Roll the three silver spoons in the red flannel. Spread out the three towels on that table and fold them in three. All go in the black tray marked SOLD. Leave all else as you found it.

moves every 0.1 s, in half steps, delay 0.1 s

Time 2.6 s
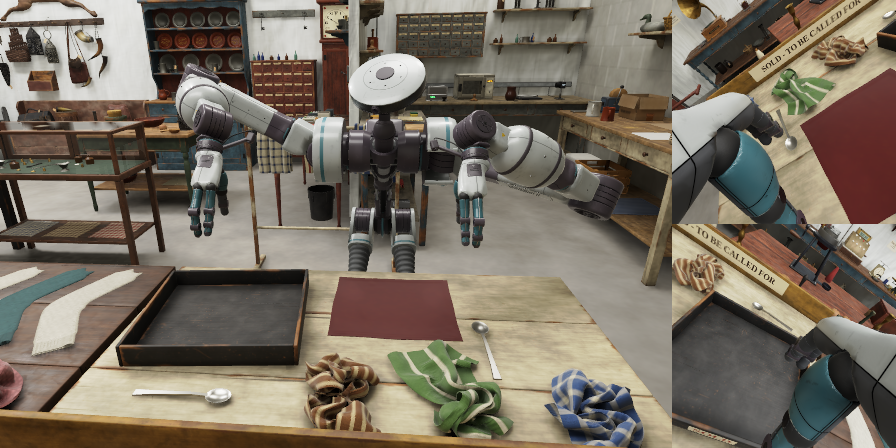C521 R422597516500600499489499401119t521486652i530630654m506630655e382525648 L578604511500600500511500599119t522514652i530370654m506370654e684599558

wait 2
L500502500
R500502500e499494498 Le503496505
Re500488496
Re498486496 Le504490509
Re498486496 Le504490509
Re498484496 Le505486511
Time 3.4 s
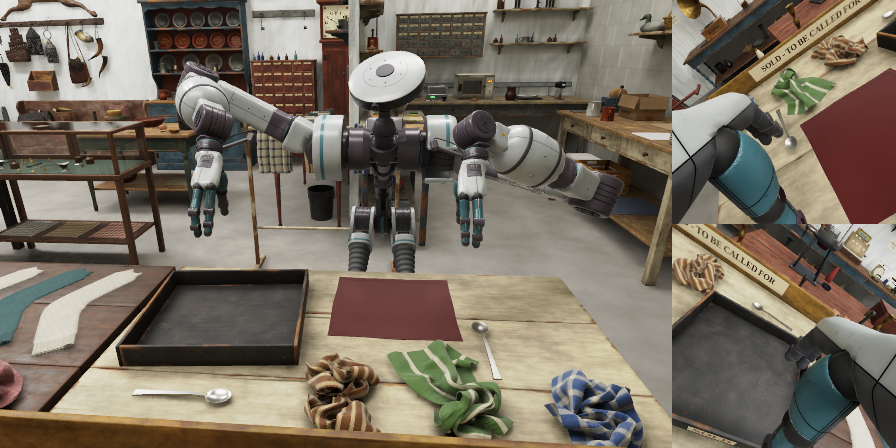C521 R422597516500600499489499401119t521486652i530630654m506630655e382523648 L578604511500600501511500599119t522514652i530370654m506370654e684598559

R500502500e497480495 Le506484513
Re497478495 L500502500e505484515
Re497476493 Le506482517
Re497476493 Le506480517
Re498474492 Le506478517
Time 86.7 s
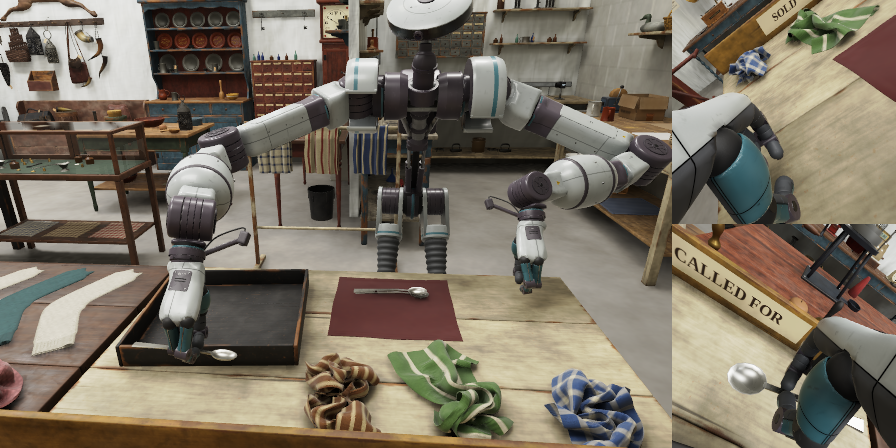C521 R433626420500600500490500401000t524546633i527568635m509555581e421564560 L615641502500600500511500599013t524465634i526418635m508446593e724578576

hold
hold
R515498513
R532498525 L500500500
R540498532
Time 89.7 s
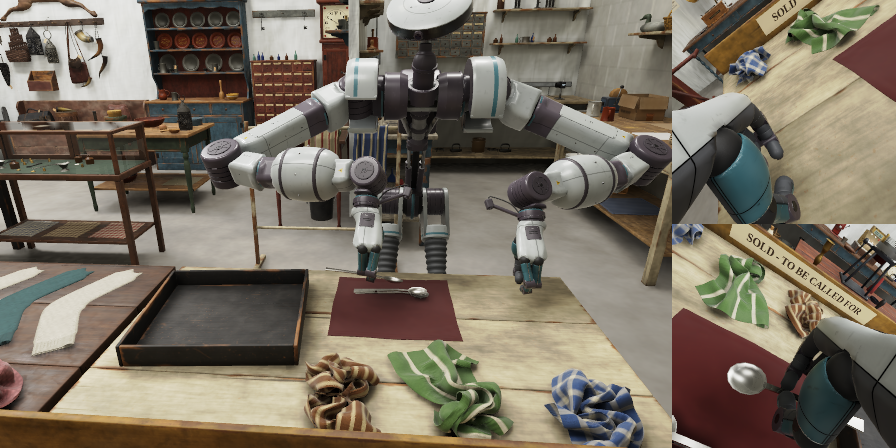C521 R521628494500600499481499402000t524546633i527568635m509555581e419575569 L615641502500600500511500599013t524465634i526418635m508446593e724578576

R550518553503502501500e530532479
R543516543e528528480
R533516531e523524484
R526516521500500500500e517520489
R517516512e513514494
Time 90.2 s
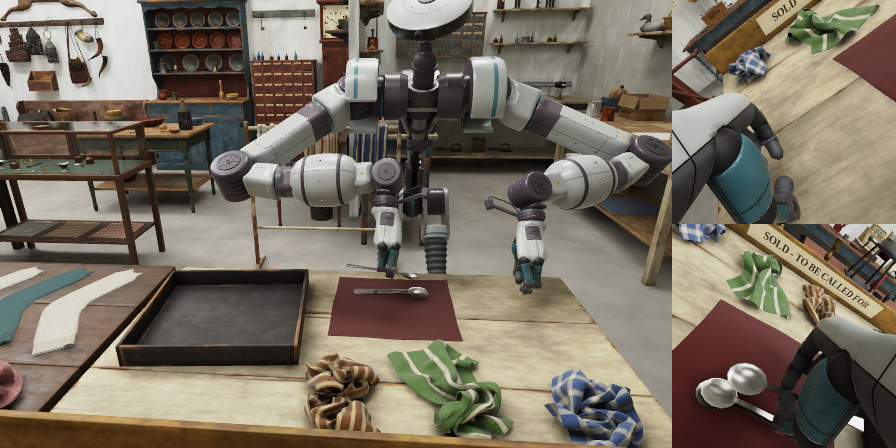C521 R532632505500600500480500402000t524546633i527568635m509555581e426583564 L615641502500600500511500599013t524465634i526418635m508446593e724578576

R510516506
R506516504
R506518504
R508518503
R505516502
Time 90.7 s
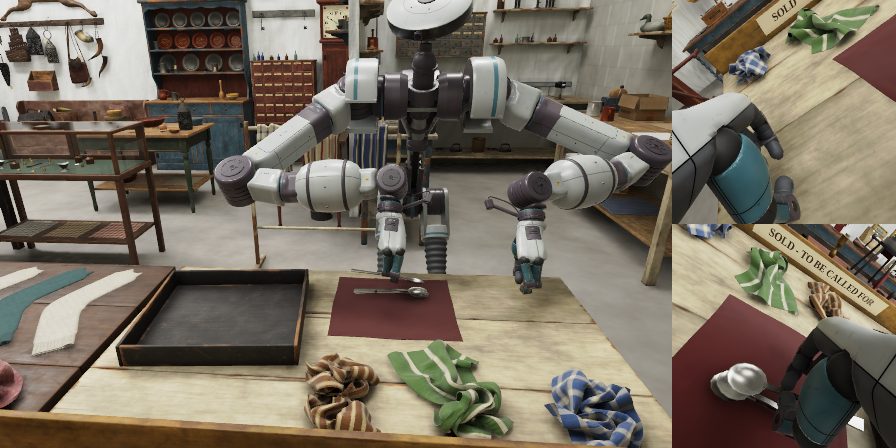C521 R535637507500600500480500402000t524546633i527568635m509555581e428586563 L615641502500600500511500599013t524465634i526418635m508446593e724578576

R503514501
R503510501
R503506501
hold
hold
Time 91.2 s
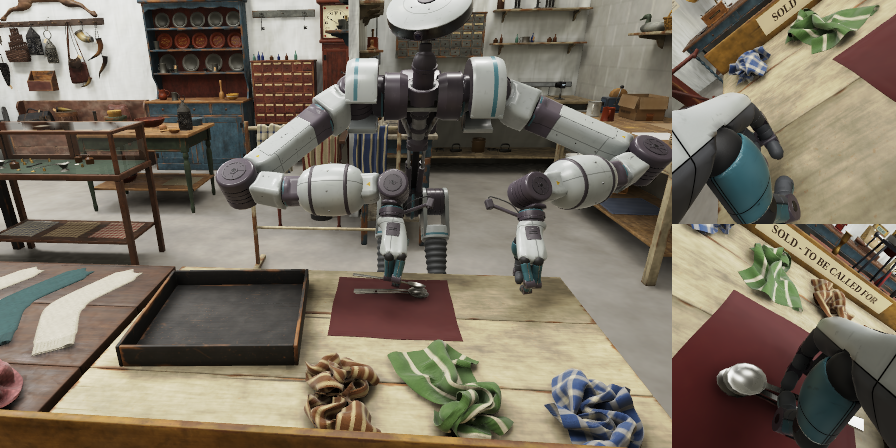C521 R536640507500600500480500402000t524546633i527568635m509555581e429588563 L615641502500600500511500599013t524465634i526418635m508446593e724578576

hold
R500502500
R500504500
R500506500500502500500
R502506499
R502508499
R500508500
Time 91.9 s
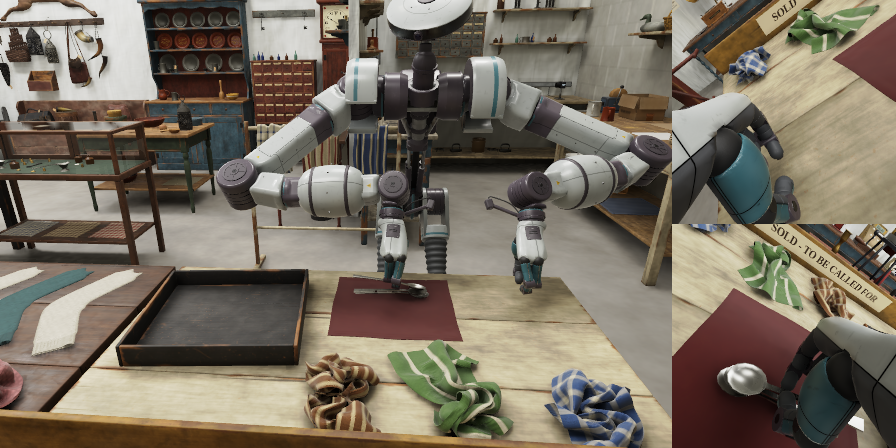C521 R536641507500600500479500402000t524546633i527568635m509555581e430589563 L615641502500600500511500599013t524465634i526418635m508446593e724578576

R500508500500502500500
R500508500
R500510500
R500508500
R500506500
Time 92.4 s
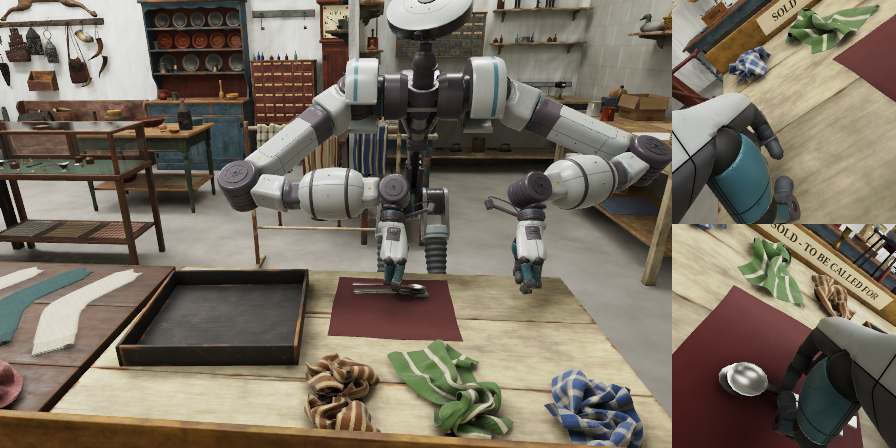C521 R536643507500600500478500402000t524546633i527569635m509555581e430590564 L615641502500600500511500599013t524465634i526418635m508446593e724578576

R502504499
R500504500
R500502500
hold
hold
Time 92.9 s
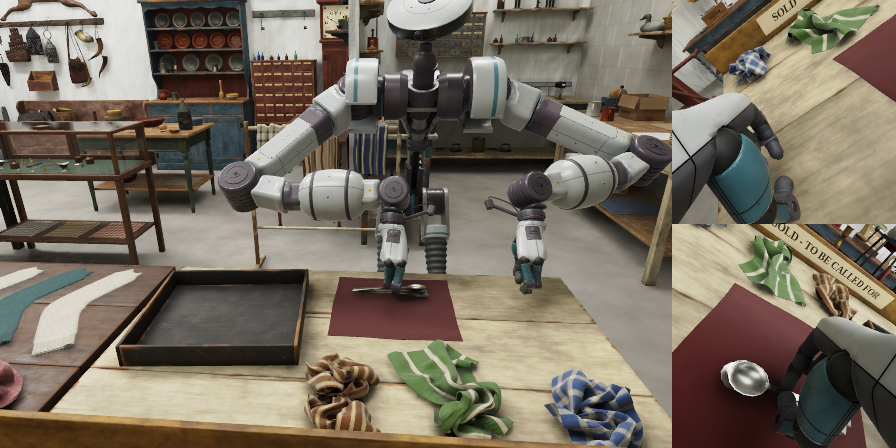C521 R536644507500600500478500402000t524546633i527569635m509555581e430591564 L615641502500600500511500599013t524465634i526418635m508446593e724578576

hold
Rt500502499
Rt500501500i500499500
Rt500499500i500501500
hold
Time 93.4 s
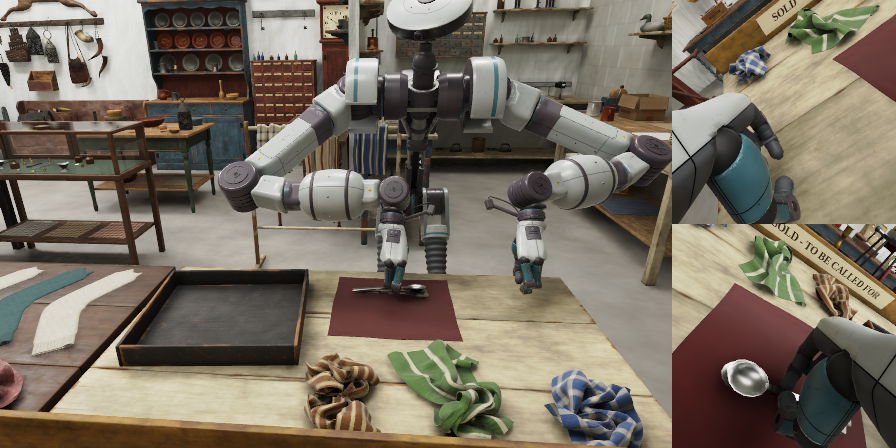C521 R536644507500600500478500402000t524546633i527569635m509555581e430591564 L615641502500600500511500599013t524465634i526418635m508446593e724578576

Rt500498500i500502500
Rt500498500
Rt500495500i499505500
Rt501492500i499509500m500499505
Ri499509500m500500507
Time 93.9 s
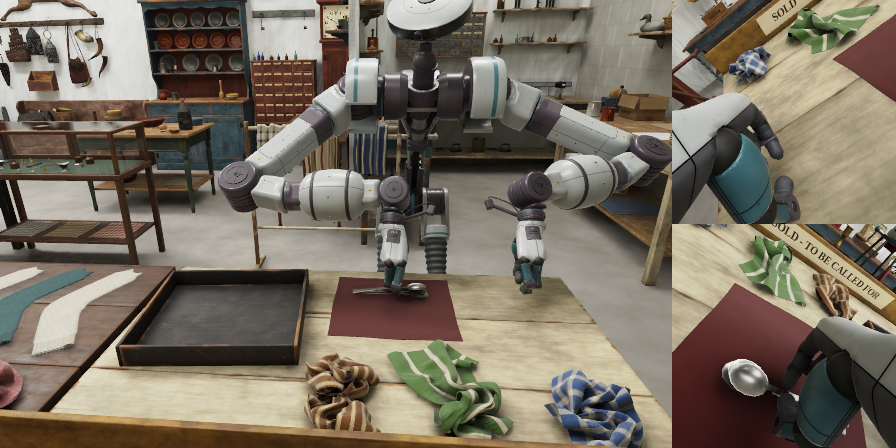C521 R536644507500600500478500402000t524543633i527571635m509555581e430591564 L615641502500600500511500599013t524465634i526418635m508446593e724578576

Rm500499509
Rm500500507
hold
hold
hold
hold
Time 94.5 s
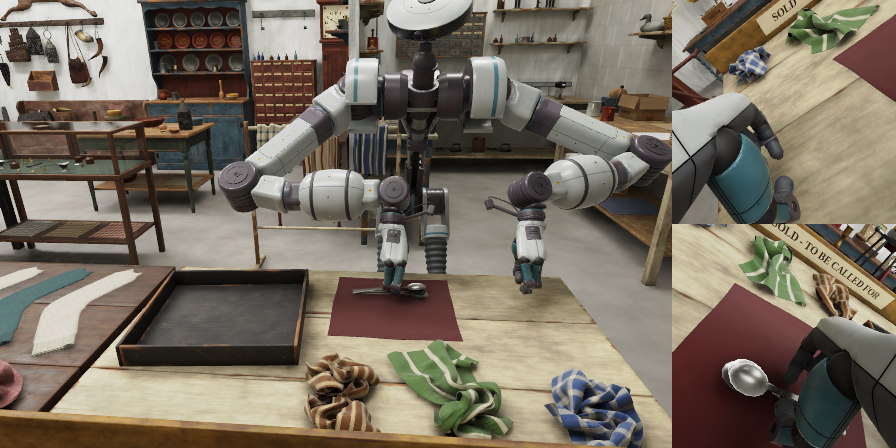C521 R536644507500600500478500402010t524536633i526580635m509554592e430591564 L615641502500600500511500599013t524465634i526418635m508446593e724578576

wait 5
R500498500
R500492500e499492494
R500484500e498488492
R498476501e499488494
R498470501e499488494
R497468499e499488494
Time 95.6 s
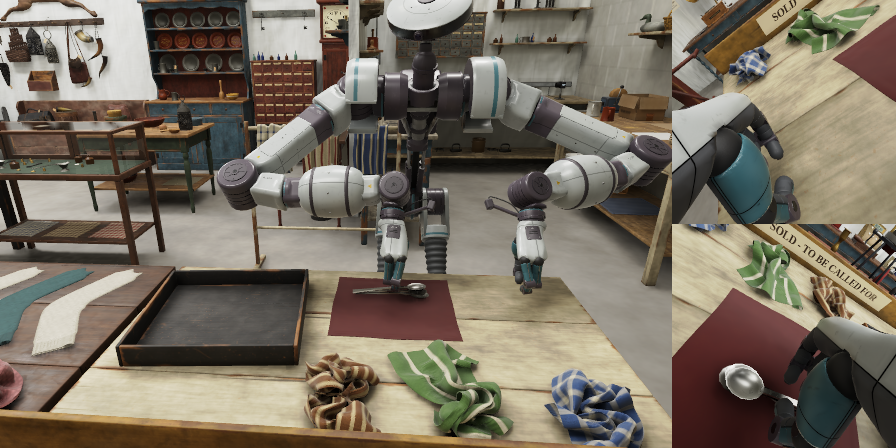C521 R536641507500600500478500402010t524536633i526580635m509554592e430589563 L615641502500600500511500599013t524465634i526418635m508446593e724578576

R497470499e501488493
R498474501e499488494
R493478503
R479484508
R460488515500496500500
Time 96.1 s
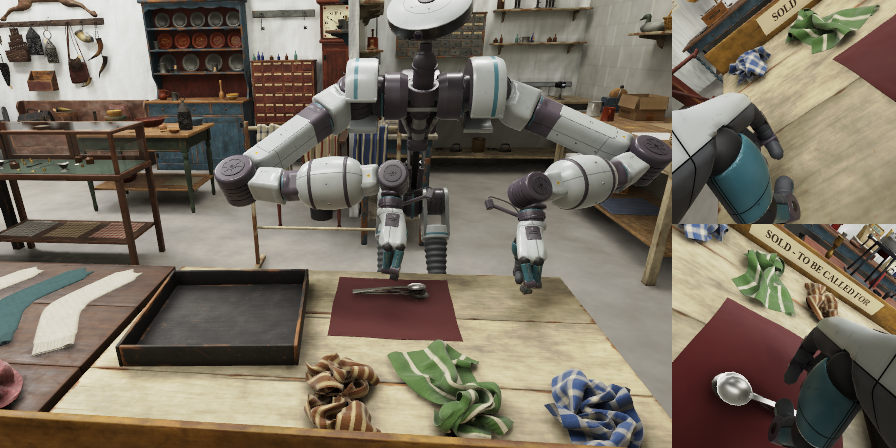C521 R535633508500600500478500402010t525536633i526580635m509554592e429586562 L615641502500600500511500599013t524465634i526418635m508446593e724578576

R438488523500494500500
R425490530500492500500e429450574
R420492532500492500500e426442585
R425492530500492500500
R437494526502492499500
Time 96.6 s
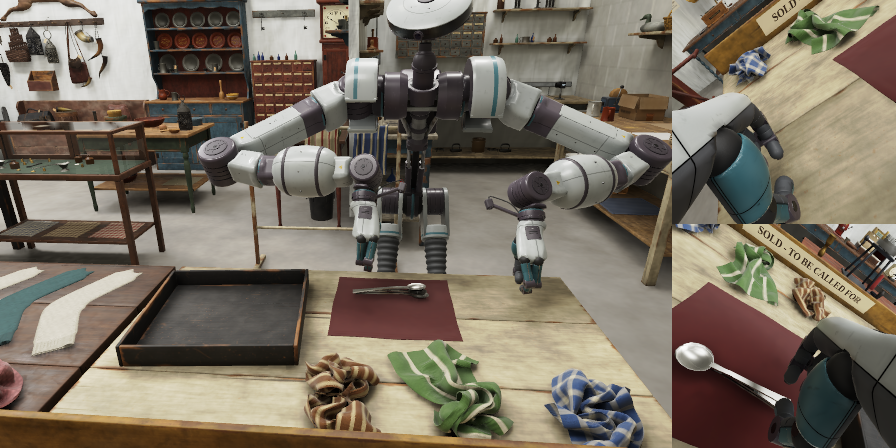C521 R517631515500600499484499401010t525536633i526580635m509554592e414575578 L615641502500600500511500599013t524465634i526418635m508446593e724578576

R455496517
R479498508500498500500
hold
hold
hold
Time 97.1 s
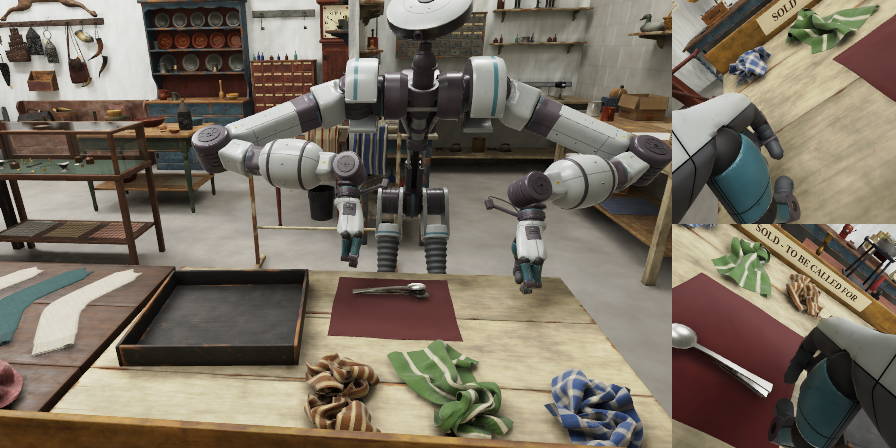C521 R509630518500600500488500401010t525536633i526580635m509554592e406568591 L615641502500600500511500599013t524465634i526418635m508446593e724578576

hold
R498502501 L500498500
R498504501e501492502 L499490498e497510512
R500504500e501486502 L499480498498500501500e493516521
Re504480505 L499472498e491508522
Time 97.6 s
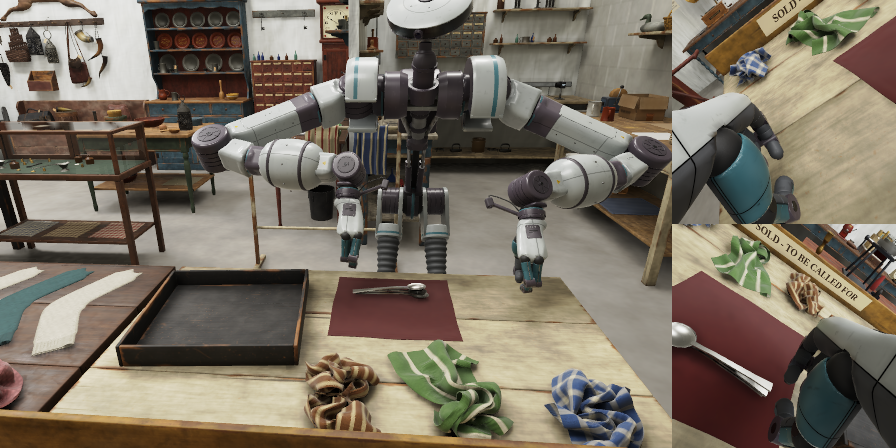C521 R509630518500600500488500401010t525536633i526580635m509554592e406568591 L615640501500600500511500599013t524465634i526418635m508446593e724579577

R501504502e505478506 L500468500e488500521
Re506470508 L501462497e488492521
R499504503502500499500e507468510 L500464500e486492522
Re509466509 L500462500e485488523
R501502502e509468509 L500464500e485490523
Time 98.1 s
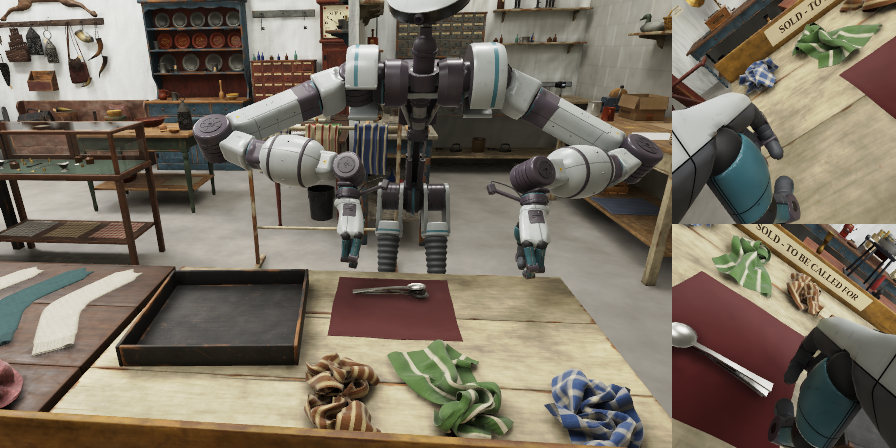C521 R509630518500600500488500401010t525536633i526580635m509554592e408561592 L615631501499600499511501599013t524465634i526418635m508446593e721579583

Re509470509 L500468500e485492523
R501500502e508474507 L499474503e485498523
Re507478505 L499480503e484504521
R500498500 L499492503e485512520
L502500504e485520520
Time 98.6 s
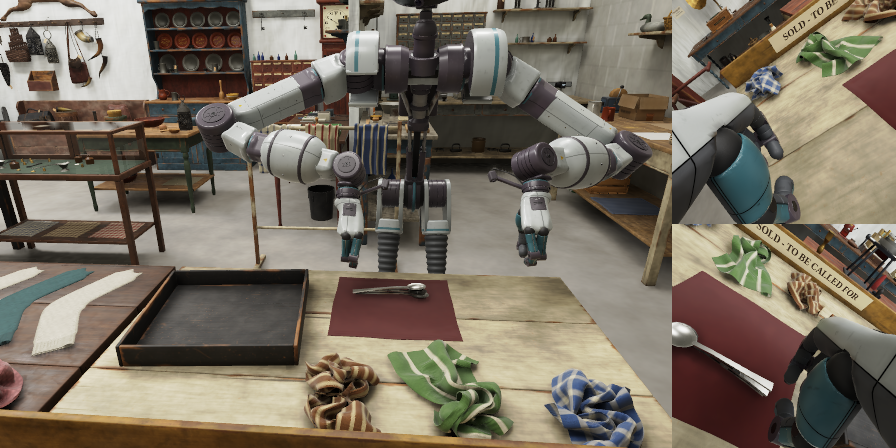C521 R509630518500600500488500401010t525536633i526580635m509554592e410553594 L615622501499600499511501599013t524465634i526418635m508446593e717577589

R500498500 L501504502502500499500e490518512
R500500500498500501500
hold
hold
hold
Lt500502502i500497504m500500502
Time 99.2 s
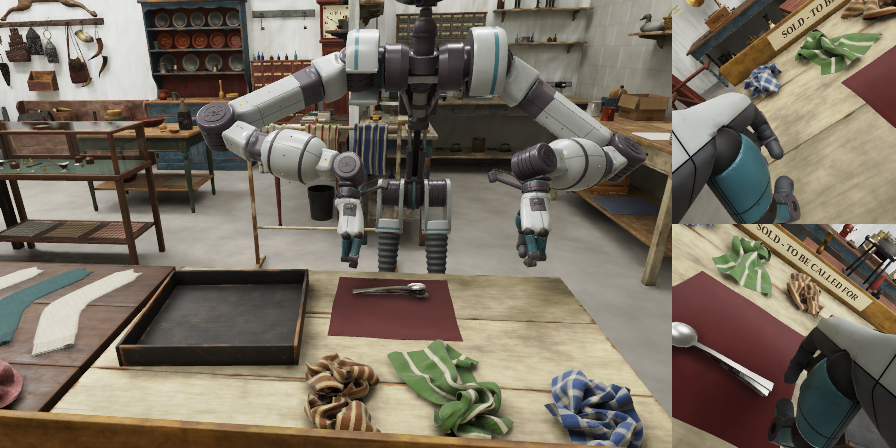C521 R509630518500600500488500401010t525536633i526580635m509554592e410552595 L615623502500600500511500599013t524465634i526418635m508446593e715580592

L500498500t500511512i498486514m499499516
Lt501524519i500467519m498479544
Lt499537517i502463514m497440557
Lt500533508i505471505m498429543
Lt497525500i505486500m499452519
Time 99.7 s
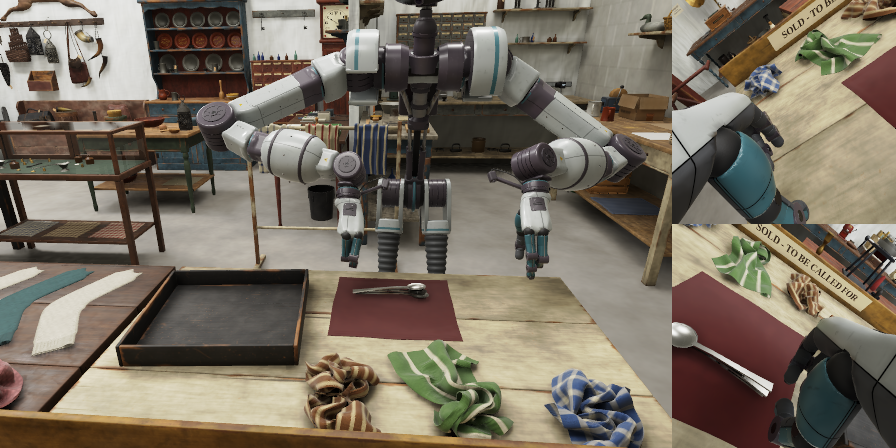C521 R509630518500600500488500401010t525536633i526580635m509554592e410552595 L615623502500600500511500599061t525488652i525387655m506427637e715580592

Li503493499m500477501
Lt498506498m500489499
Li500497499
Ri500501501
Rt500495506i499507508m499501507
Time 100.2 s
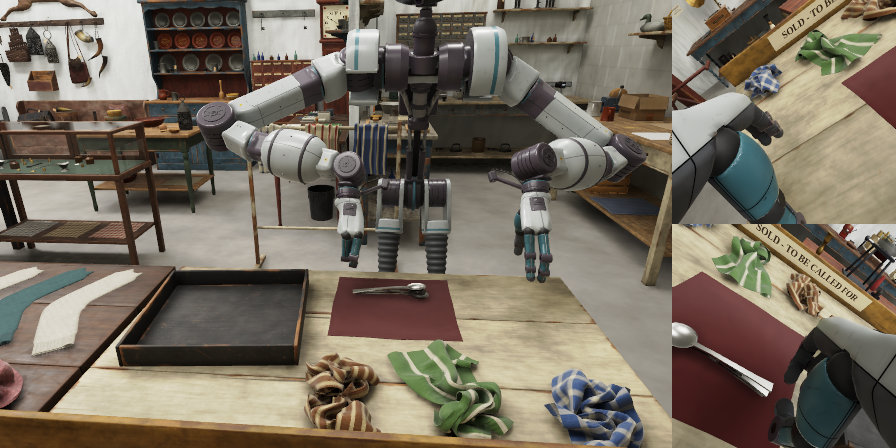C521 R509630518500600500488500401010t525536633i526580635m509554592e410552595 L615623502500600500511500599119t522513652i530371654m505371654e715580592

Rt500485516i499522518m498506528
Rt500466520i501539518m497534553
Rt499460514i502536510m498562554
Rt498468504i503522501m499569533
Rt497481498i504511498m499547510
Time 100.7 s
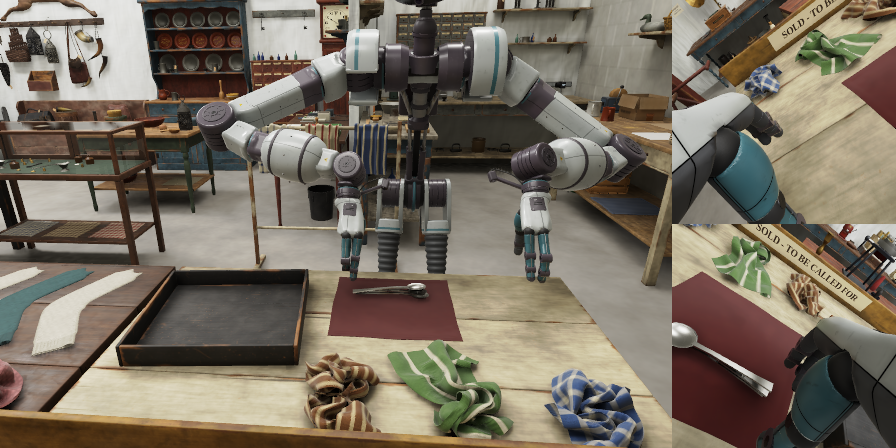C521 R509630518500600500488500401090t524499654i527622655m506596652e410552595 L615623502500600500511500599119t522513652i530370653m505370654e715580592

Rm500522500
hold
hold
R498500501t500505501i500499500m500499499 L491502504t500492502i500502501m500503501
R499502503t500509501i500495501m500495500 L481504507t500489501i500505501m500506500
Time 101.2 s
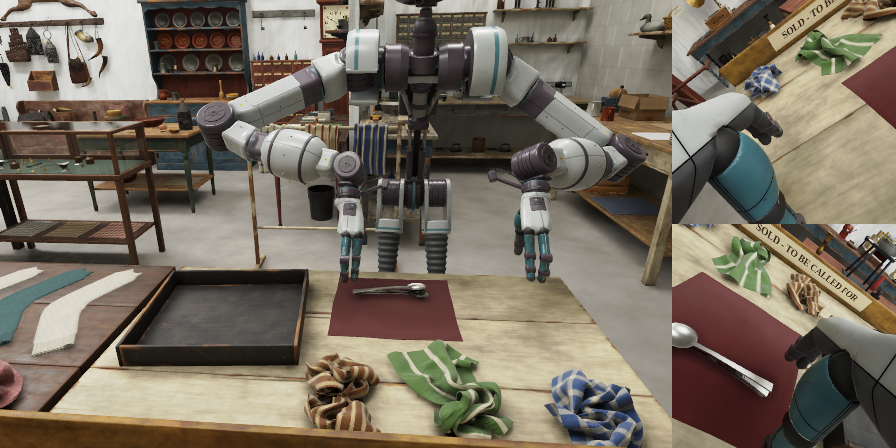C521 R509630518500600500488500401119t521486652i530630654m506630655e410552595 L615623502500600500511500599119t522513652i530370653m505370654e715580592

R498502505t500512501i500492501m500491500 L473504509t500486501i500508501m500509500
R498502505t500511500i500490500m500490500 L469504510t500488500i500510500m500511500
R497502504t500511500i500490500m500489500 L466506512t500489500i500510500m500511500
R498504505t500511500i500490500m500489500 L462508514t500489500i500510500m500511500
R498504505t500511500i500490500m500489500 L460508515t500489500i500510500m500511500
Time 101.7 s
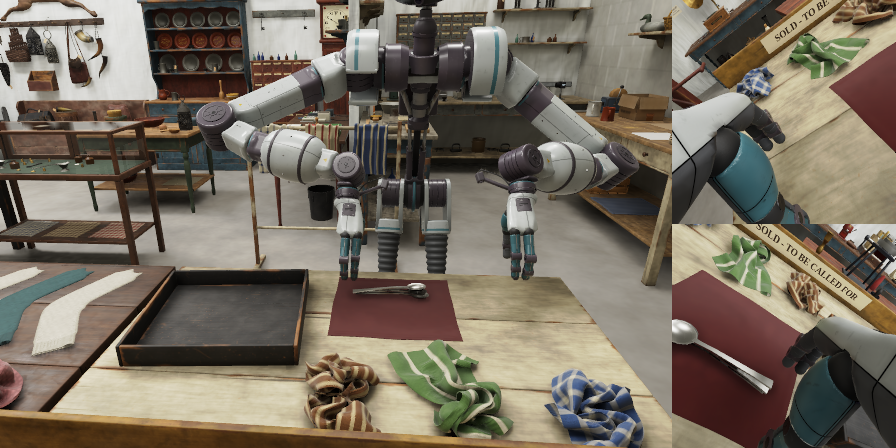C521 R509631519500600500488500401093t522503653i530616654m506617654e410552596 L607624505500600500511500599090t522495653i529384654m505384654e710586590

R498502505t500511500i500489500m500489500 L459508516t500488500i500511500m500511500
R497502508502498499500t500511500i500489500m500489500 L457508516t500488500i500511500m500511500
R497504508t500511500i500489500m500489500 L455506517t500490500i500511500m500511500
R497504508t500509500i500489500m500488500 L451508519t500492500i500511500m500511500
R497504508t500508500i500489500m500488500 L452508516t500493500i500511500m500512500e463530487
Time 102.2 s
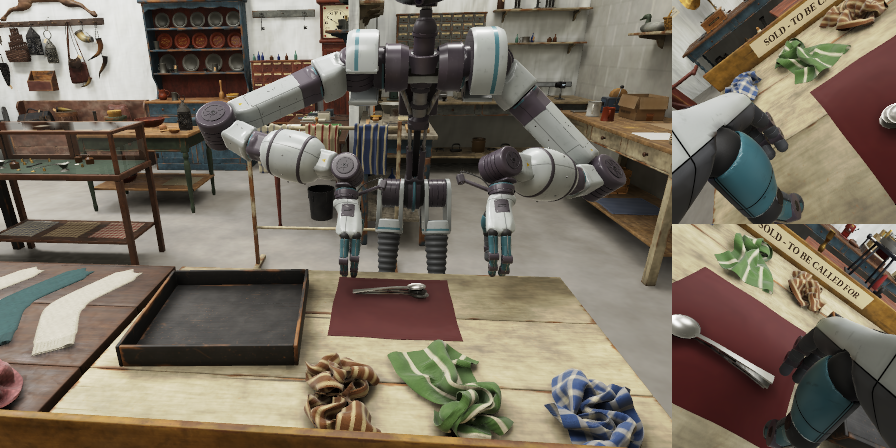C521 R508632521500600500489500401059t522520653i530599655m506600655e409552597 L595626509500600500511500599057t522478653i529400655m505401654e701595588

R497504508t500498500i500499500m500499500 L452510516t500503500i500501500m501500500e463528487
R498506505t500502500i500497500m500499500 L454510516t500498500i500502500m500501500e461528488
R498506505t500499500i500498500m500498500 L453510518t500501500i501502500m500502500e460530491
R498504505t500504500i500495500m500495500 L455510517t500497500i500505500e461528492
R499504507t500504500i500496500m500495500 L457510516t500497500i500505500m500505500e462526494
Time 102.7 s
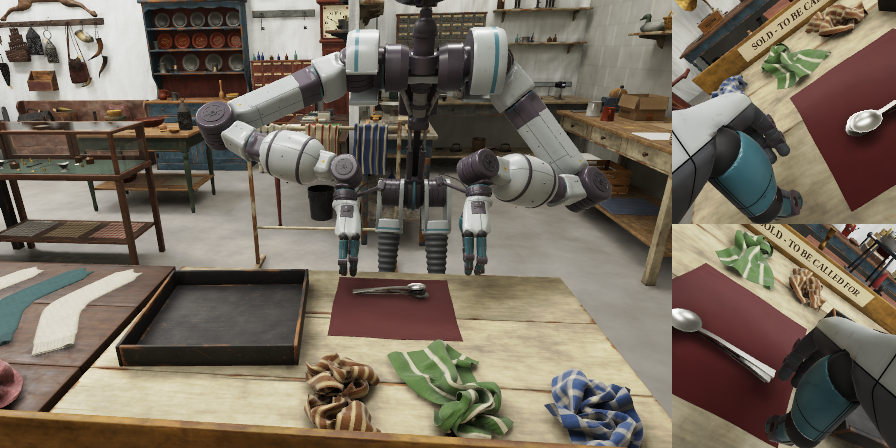C521 R508633523500600500489500401049t522523653i530592655m506593655e409552599 L584628514500600500511500599048t522475653i530407655m506407654e690603585

R498504505m500499500 L459508516t500496500i500502500m500500499e462522496
R498506505500498500500t500501500m500499500 L462510514t499500500i500501500m500501500e465520497
R498504505 L466510512t499500500i500501500e469518495
R498506505t500504499i500497499m500498499 L469514513500500500500t500497499i500503499m500502500e472518498
R497504504t500501500i500499500m500499500 L471510510t501500500i500501500m500499500
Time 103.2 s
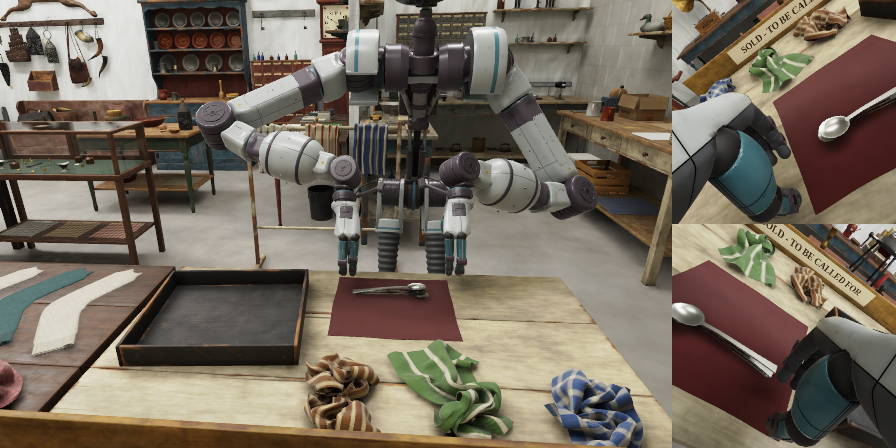C521 R507634525500600500489500401042t522527653i530588655m506589655e408552600 L572632518500600500511500599041t521473653i530412655m506411654e681609584

R497504504i500501500 L477510507t501500500m500501500
R499508503 L483510506t500501500
R499508503i500501500 L487510506
R501506502 L491512504
R500506500 L496514502
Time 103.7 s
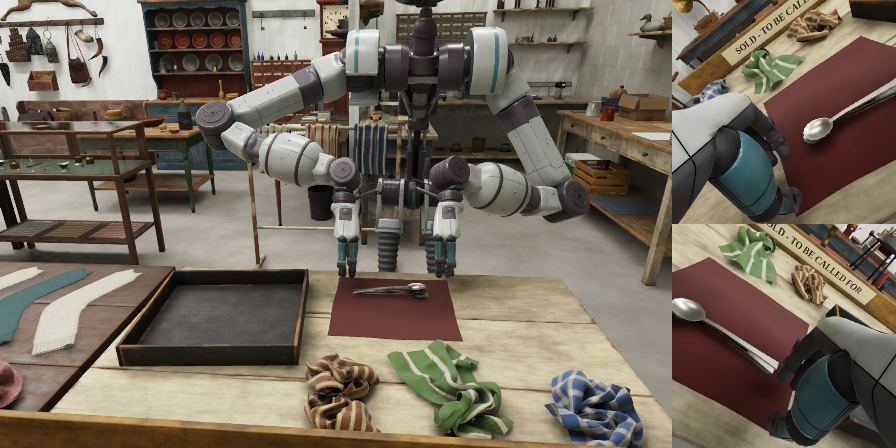C521 R507636525500600500489500401041t522528653i530589654m506588655e408553601 L567634520500600500511500599040t522472653i530412655m506412654e675612584

R500508500 L500514500
R500510500 L500514500
R500512500 L500516500
R500512500 L500516500
R500512500 L500516500
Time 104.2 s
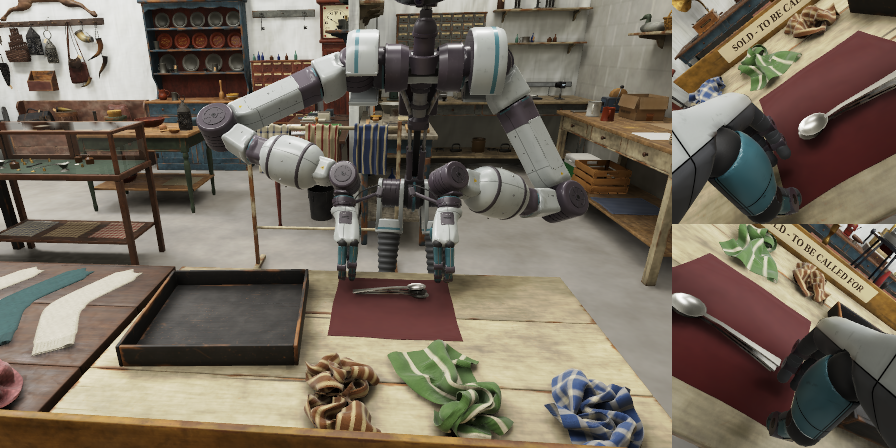C521 R507639525500600500489500401041t522527653i530588654m506588655e409554601 L567638520500600500511500599040t522472653i530412655m506412654e675613586

R500512500 L500516500
R500514500 L500516500
R500512500 L502514499
R500512500 L502514499
R500510500 L500512500e504498498
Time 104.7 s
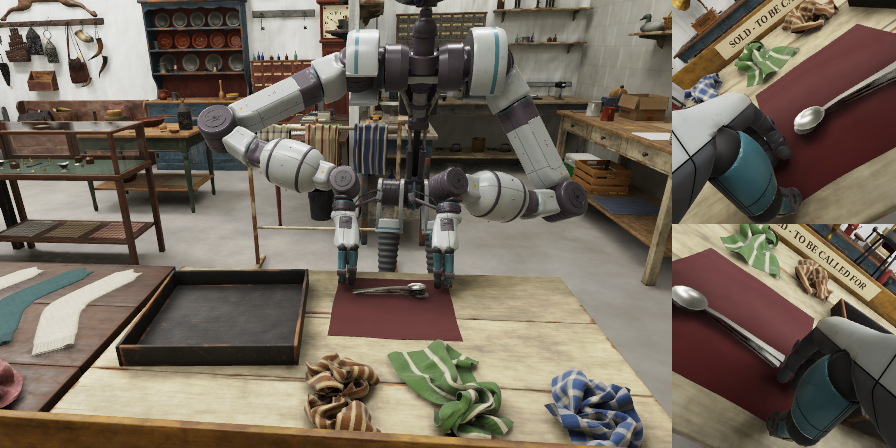C521 R507642525500600500489500401041t522527653i530588654m506588655e409555601 L567643520500600500511500599040t522472653i530412655m506412654e676613588

R501508502 L498510501e502498499
Le500498500
hold
R500500500
hold
hold
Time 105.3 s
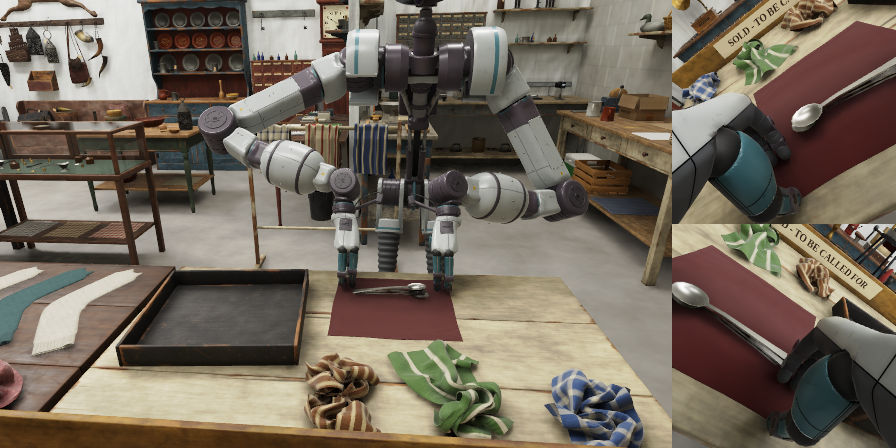C521 R507643525500600500489500401041t522527653i530588654m506588655e410556601 L567644520500600500511500599040t522472653i530412655m506412654e676613588

R499502498 L502502499
L501504497
R500504500 L499504498
R499506498 L499504498i500499500
R499506498 L499506498
L499508498m500499500
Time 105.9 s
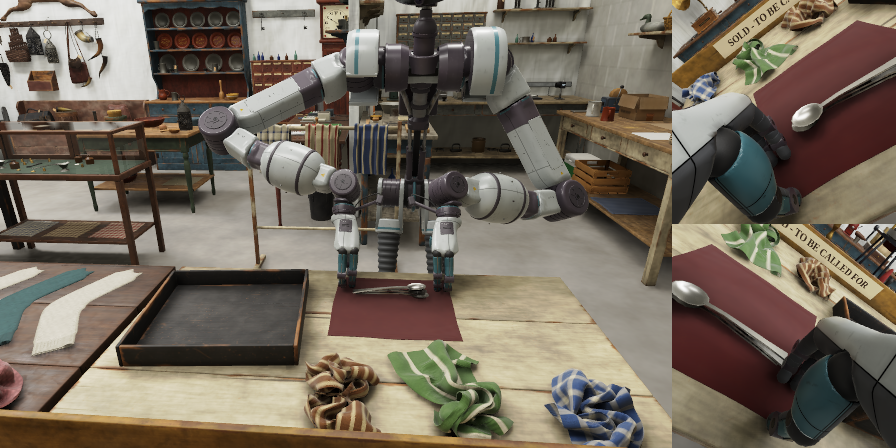C521 R507644525500600500489500401040t522527653i530588654m506588654e410556601 L567645520500600500511500599040t521472653i530413654m506412654e676613588

Lt500500501
Lm500499501
hold
Rm500501500
R499504498t500502500m500499500 Lt500498500i500501500m500501500
Rt500505500i500496500m500496500 L501506497t500494500i500504500m500505500
L501504497
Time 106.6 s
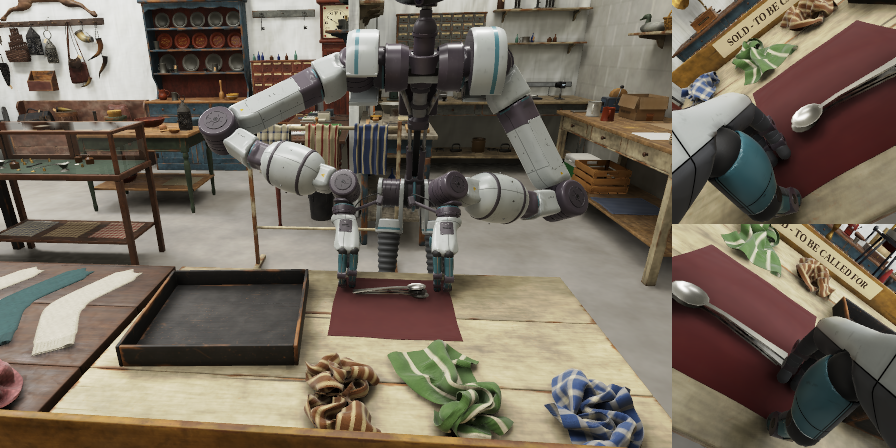C521 R507644525500600500489500401040t522527653i530588654m506588654e410557601 L567644520500600500511500599040t521472653i530412654m506412654e676613588

R500502496t500505500m500496500 L500504496t500494500i500504500m500505500
R499502494t500505500i500496500m500495500 Lt500493499i500504500m500505500
Rt500505500i500496500 L501504493i500504500m500505500
R497504495t500505500i500496500m500496500 L501504493t501494499i500505500m500505500
R499504494t500505500i500496500m500495500e499494494 L501504493t500495500i500505500m500505500
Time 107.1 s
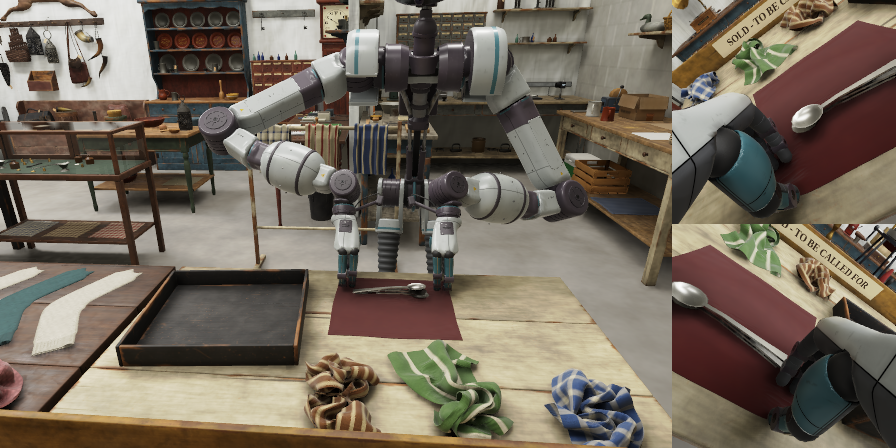C521 R507644524500600500489500401028t522534653i530583654m506581654e410557600 L567644519500600500511500599027t521466653i530418654m506420654e676613587

R499504494t500506499i500496500 L499504494i500505500m500505500
R499504494t500506499i500496500m500495500 L499504494t500496500i500505500m500505500
R497504495t500506499i500496500m500495500 L498504492t500494500i500505500m500505500
R499504494i500496500m500495500 L500504491i500505500m500505500
Rt500503500i500496500m500495500 L501504493t500493500i500505500m500505500
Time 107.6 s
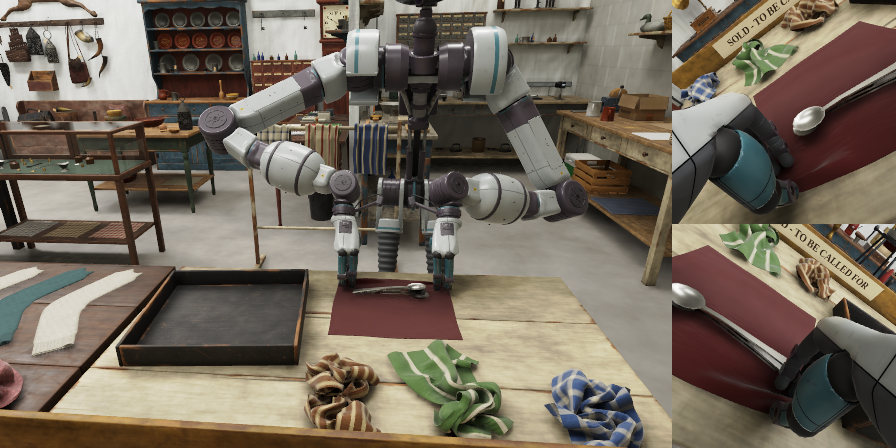C521 R507644523500600500489500401015t522541653i530576654m506574654e410556599 L567644518500600500511500599016t521463654i530425655m506427655e675613587

R499502498t500503500i500496500m500495500 L499504494t500493499i500505500m500505500
R499502498i500496500m500495500 L499504494t500492499i500506500m500505500
Rt499503500i500496500m500495500 Lt501492499i500506500m500505500
R499502498t499503500i500496500m500495500 L501504497i500506500m500505500
Rt500503500i500496500m500495500 Lt500496500i500506499m500505500
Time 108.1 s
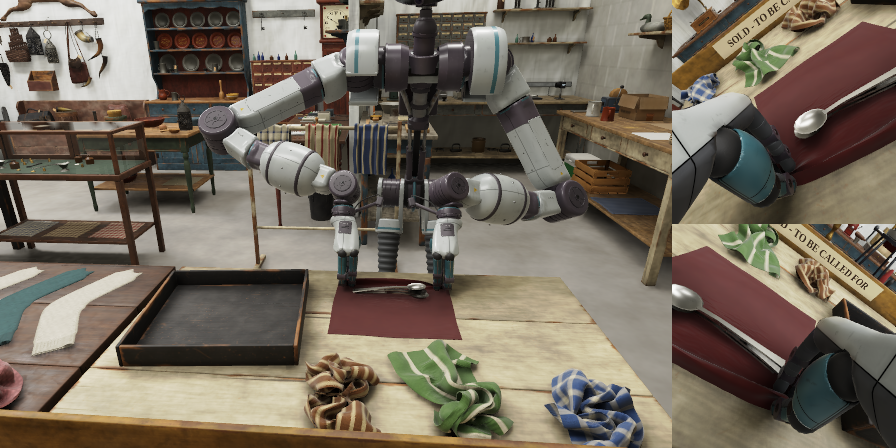C521 R507644522500600500489500401004t522544653i530570654m506567654e410556599 L566644517500600500511500599000t521454653i530433655m506435655e675613586

Rt500504500i500496500m500495500 Lt500496500i500505499
Rt500505500i500496500 Lt500495500
Rt500505500i500496500m500497500 Lt500497499m500502499
R500504500t500506500i500495500 Lt500491497i500508497m500504498
Rt500503499i500497499 Lt501485495i499512496m501505497
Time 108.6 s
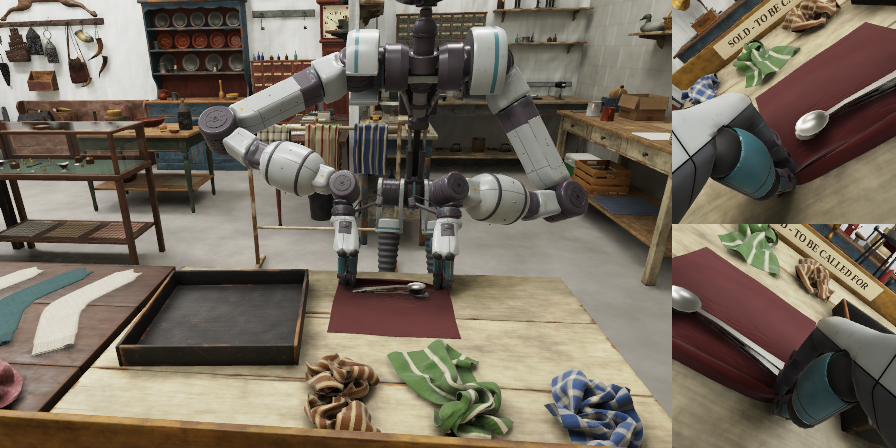C521 R507644522500600500489500401000t522546654i530566655m506562655e410556599 L567644516500600500511500599000t522452654i530436655m506438655e675613586

Rt500510497i500494498m500497498 Lt501483494i499513495m501506497
Rt501516495i499489496m500495497
Rt502521494i499489496m500494497
hold
hold
Ri500488496
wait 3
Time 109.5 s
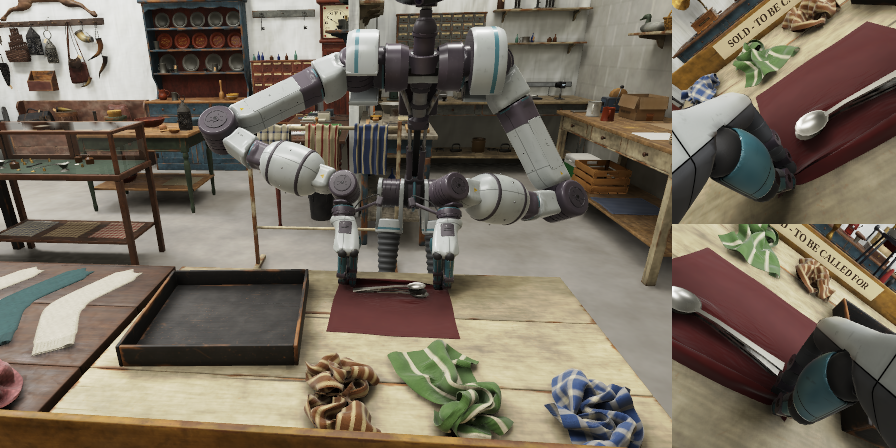C521 R507644522500600501489501401000t522547655i531565656m505560654e410556599 L566644517500600500511500599000t521451654i529437655m506439655e675613586

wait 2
R499500498502500499500 L501498497502500499500
R500494496504500500500 L500492496506500499500
R499486494506500499500 L499486494508500498500
R500482496508500498500 L500484496508500498500
R500484496511500499500 L500484496511500499500
R499484494513500500500 L499484494513500498500
